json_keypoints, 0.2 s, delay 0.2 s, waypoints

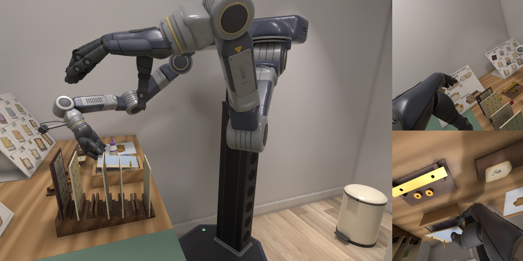R 483 -203 75, -19 95 -25, -26 -30 -92, 4, tips 15 33 124, 16 60 125, 7 43 66, -10 43 59, -22 40 53. L 599 177 338, 20 -45 -87, -73 52 -44, 96, tips 15 12 123, 21 -106 124, 4 -106 125, -13 -107 122, -28 -104 102. Base. Camera 781 568 371, -69 -67 -25, -70 71 2
{"right": {"points": [506.2, -316.6, 104.8, 486.3, -199.3, 85.4, 480.1, -206.2, 63.8], "thumb": [14.7, 32.9, 123.9], "index": [16.0, 59.8, 124.8], "middle": [6.6, 43.1, 65.7], "ring": [-9.9, 42.6, 58.9], "little": [-21.7, 40.0, 52.8]}, "left": {"points": [574.7, 231.2, 442.1, 556.5, 207.0, 312.3, 641.7, 147.0, 363.4], "thumb": [15.0, 12.0, 123.1], "index": [21.1, -105.6, 124.2], "middle": [4.0, -106.2, 125.3], "ring": [-12.6, -106.9, 121.5], "little": [-28.1, -104.4, 102.2]}, "base": [0.0, 0.0, 0.000]}

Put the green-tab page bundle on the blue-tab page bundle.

{"right": {"points": [507.7, -327.4, 105.5, 488.1, -209.8, 87.0, 481.7, -217.1, 64.1], "thumb": [14.8, 32.1, 124.0], "index": [15.8, 60.7, 124.8], "middle": [6.6, 43.9, 73.7], "ring": [-9.8, 40.4, 65.7], "little": [-21.3, 39.6, 57.3]}, "left": {"points": [576.6, 231.7, 441.8, 557.1, 207.7, 312.1, 642.0, 146.9, 362.5]}, "base": [0.5, -0.4, 0.000]}
